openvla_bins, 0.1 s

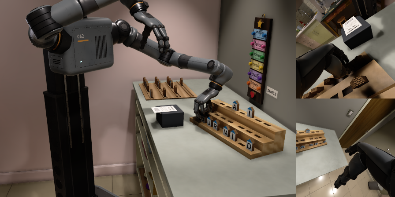R 22 -192 1125, 1 95 30, 77 19 -61, 96, tips 17 -13 122, 29 106 123, 6 107 125, -18 107 121. L 267 78 1455, 8 94 33, 92 -20 34, 18, tips 16 -30 123, 25 -64 125, 6 -64 125, -13 -41 61. Base. Camera 1400, -1 -95 -30

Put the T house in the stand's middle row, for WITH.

128 128 128 128 128 128 255 128 128 128 128 128 128 128 128 128 128 128 128 128 128 128 128 128 128 47 128 128 128 128 128 128 128 128 128 128 128 128 128 128 128
